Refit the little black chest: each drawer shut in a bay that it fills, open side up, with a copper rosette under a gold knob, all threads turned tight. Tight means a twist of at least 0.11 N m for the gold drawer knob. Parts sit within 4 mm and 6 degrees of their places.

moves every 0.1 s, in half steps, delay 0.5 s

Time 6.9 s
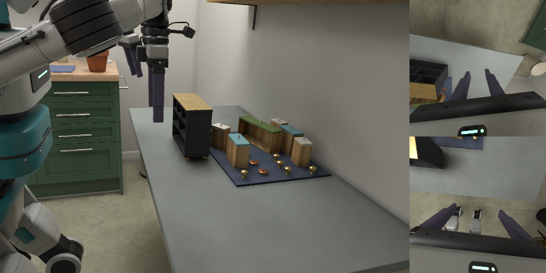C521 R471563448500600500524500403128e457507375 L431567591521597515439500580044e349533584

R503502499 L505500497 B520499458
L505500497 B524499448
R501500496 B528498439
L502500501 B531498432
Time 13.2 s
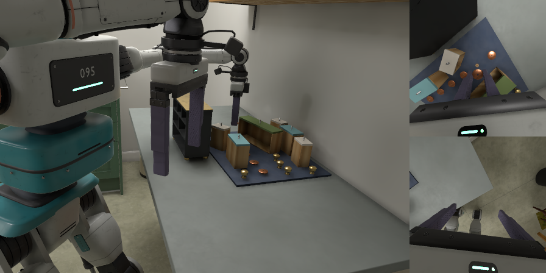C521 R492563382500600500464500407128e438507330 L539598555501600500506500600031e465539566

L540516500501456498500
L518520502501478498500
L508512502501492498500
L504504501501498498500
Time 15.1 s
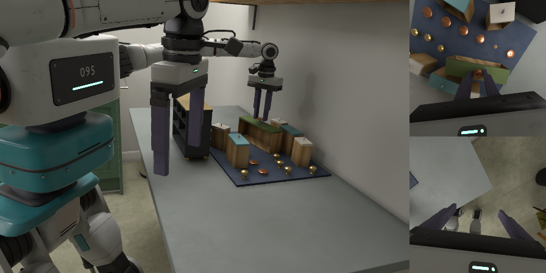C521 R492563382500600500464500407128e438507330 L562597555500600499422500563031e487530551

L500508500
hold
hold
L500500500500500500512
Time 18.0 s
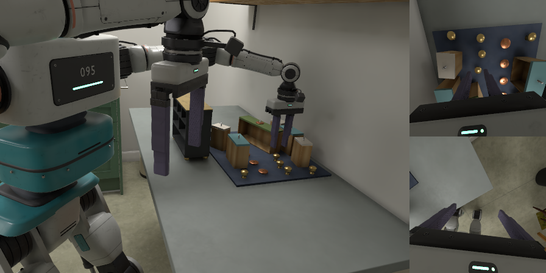C521 R492563382500600500464500407128e438507330 L574612516499600500408499462037e502532532

hold
hold
L499514502
L497528503
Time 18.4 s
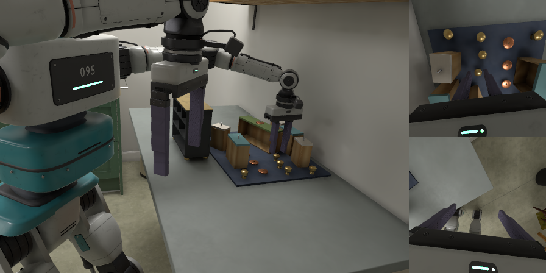C521 R492563382500600500464500407128e438507330 L574615516500600500407500462037e502533532

L497532501
L497526501
L500514500
hold
L500500500
hold
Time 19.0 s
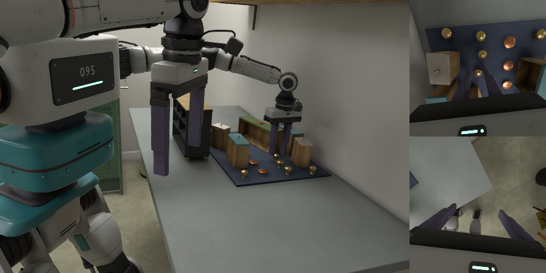C521 R492563382500600500464500407128e438507330 L574619516500600500407500462037e502535532

L500500500501500498475
hold
hold
hold
hold
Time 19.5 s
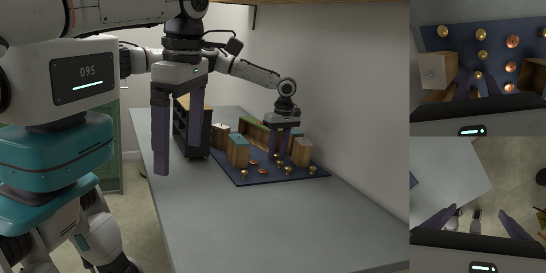C521 R492563382500600500464500407128e438507330 L574622516500600500407500462037e502536532

hold
L500498500
L500482500
L500462500
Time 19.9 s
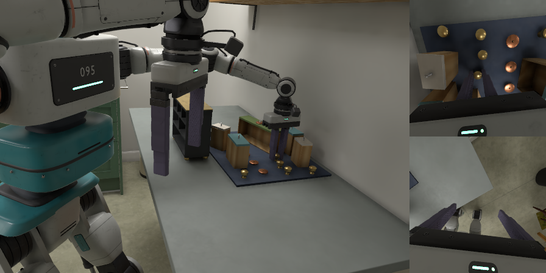C521 R492563382500600500464500407128e438507330 L574622516501600500407501462023e502536533

L500436500
L499414502501498503500e496462499
L496404511501494503500e493458502
L492408525500486500500e487464515
L484438558500466500500
L473472590499448502500
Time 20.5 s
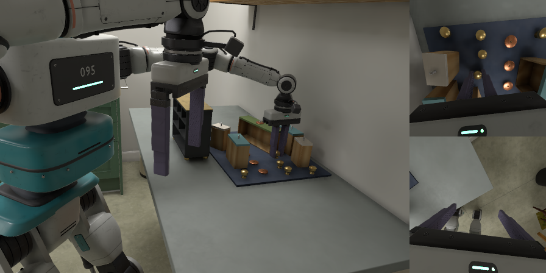C521 R492563382500600500464500407128e438507330 L574613516501600500407501462023e501533534

L470492606499442502500
L470500606502440501500
L473500596502444501500
L478500583500454500500
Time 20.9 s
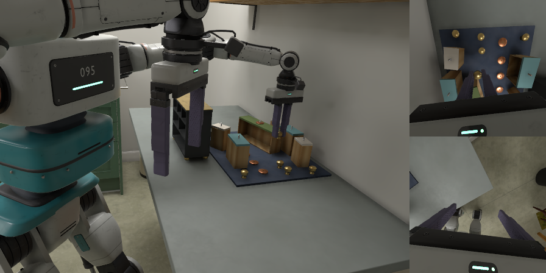C521 R492563382500600500464500407128e438507330 L572596520501600500411501454023e498525538

L484500558500468500500
L489500534502480501500
L496500518502490501500
L499500508502496501500
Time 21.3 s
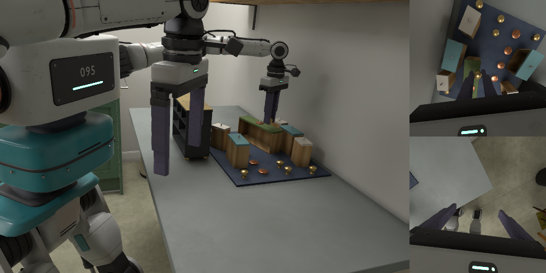C521 R492563382500600500464500407128e438507330 L565594546500600500444500417023e490527548

L499500502
L499500502501500498500
hold
hold
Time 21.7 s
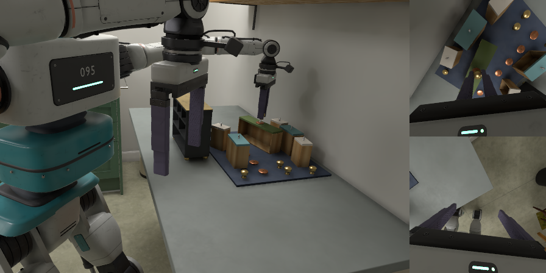C521 R492563382500600500464500407128e438507330 L563594554500600500460500409023e488528550

hold
hold
L501502498499498502500
L501506498
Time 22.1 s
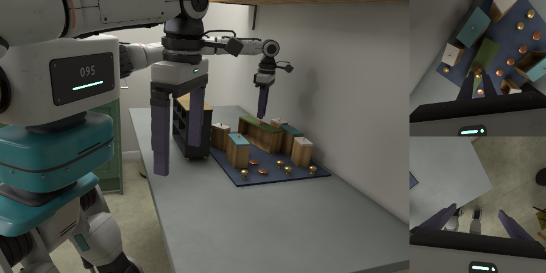C521 R492563382500600500464500407128e438507330 L562594555500600501461501408023e487529551

L500510500
L500510500
L500510500e498494499
L500512500e496496501
L500510500
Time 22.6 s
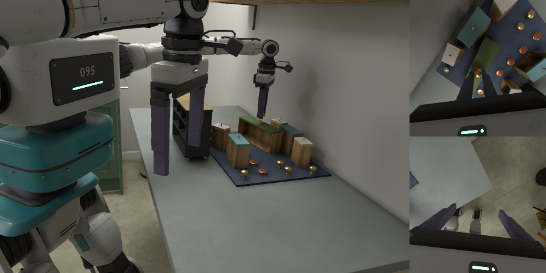C521 R492563382500600500464500407128e438507330 L563594555500600500461500408023e488529550

L500510500
hold
hold
L500514500
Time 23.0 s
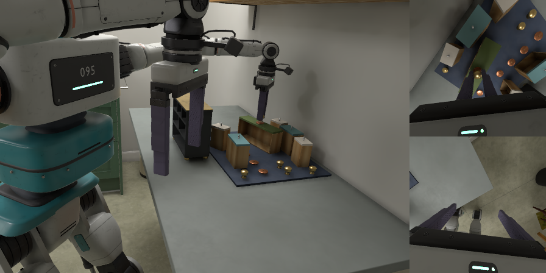C521 R492563382500600500464500407128e438507330 L562597555500600500461500408023e488528550

L500516500498508499500
L500518500498550499500
L499518502499592502500
L499516502501610503500
L500516500501614503500e503500497
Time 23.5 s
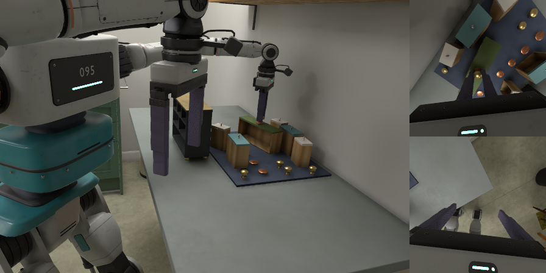C521 R492563382500600500464500407128e438507330 L562597555500600501461501408023e488529550

L500516500499616502500
L500516500499616502500
L500516500500614500500
L500516500500614500500
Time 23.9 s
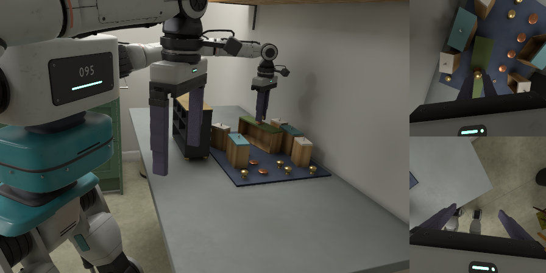C521 R492563382500600500464500407128e438507330 L562597555501600500424500435023e487530551

L500516500499616502500e501500498
L499516502499616502500e501498498
L499516502501614503500
L499516502502614501500
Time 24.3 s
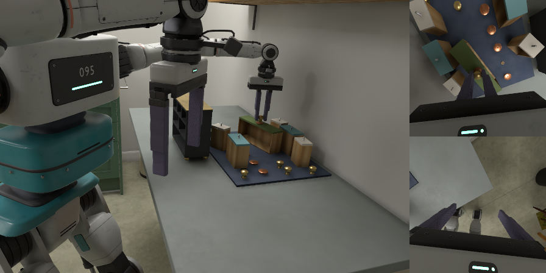C521 R492563382500600500464500407128e438507330 L563597555501600500404501528023e487530551

L499516502500616500500
L499516502499616502500
L499516502501614503500e501500498
L499516502502614501500e502498501
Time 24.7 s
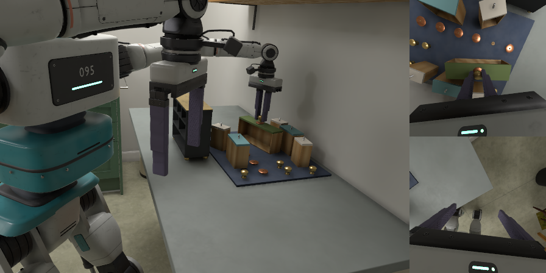C521 R492563382500600500464500407128e438507330 L563597555501600500450500587023e488530550

L499516502500616500500e499500502
L499516502499616502500
L499516502501614503500
L499516502502614501500
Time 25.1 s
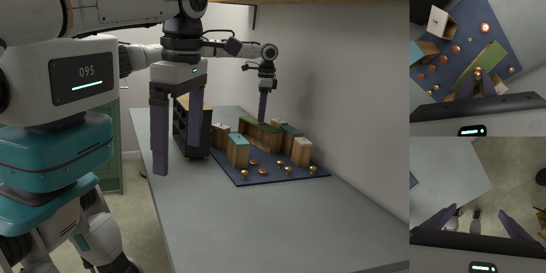C521 R492563382500600500464500407128e438507330 L563598555500600500545500590023e488530551

L499516502500614500500
L499516502500616500500
L499516502500616500500e499498502
L499516502499612502500
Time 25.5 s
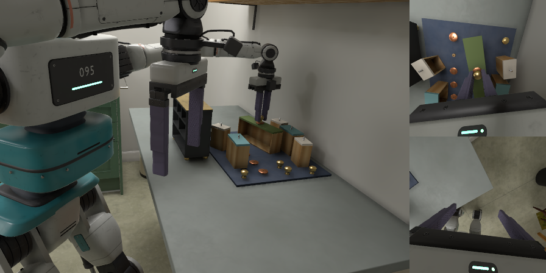C521 R492563382500600500464500407128e438507330 L563598555500600500594500533023e488530550

L499516502499598502500
L499516502500578500500
L499516502500552500500
L499516502501530503511
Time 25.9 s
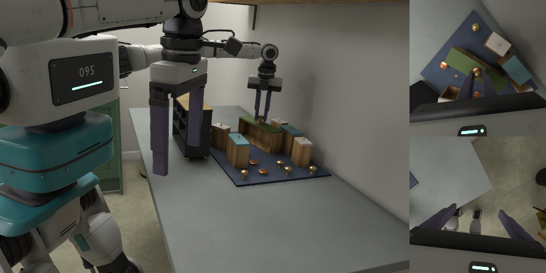C521 R492563382500600500464500407128e438507330 L562598555501600500580499440023e487531551

L499516502501514503500
hold
hold
hold
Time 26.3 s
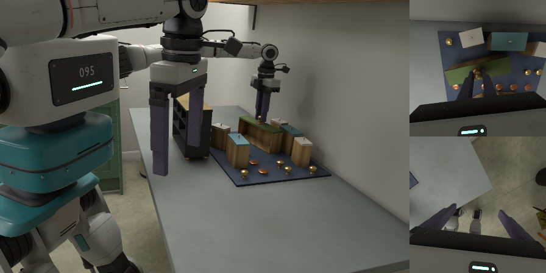C521 R492563382500600500464500407128e438507330 L562598555501600500536500407023e487531551

L502504501
L500496500498494499500
L501498498500452500500
L500500500500408500500
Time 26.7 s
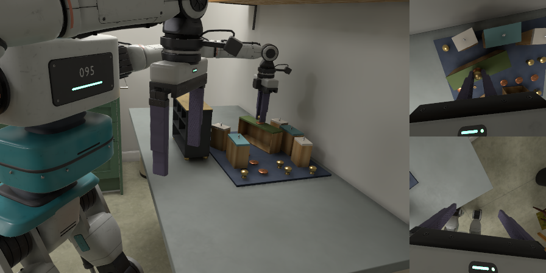C521 R492563382500600500464500407128e438507330 L562598555500600500527500404028e487532551

L500500500500390500500e496492501
L500500500500386500500
L501498498500386500500
L500500500500386500500
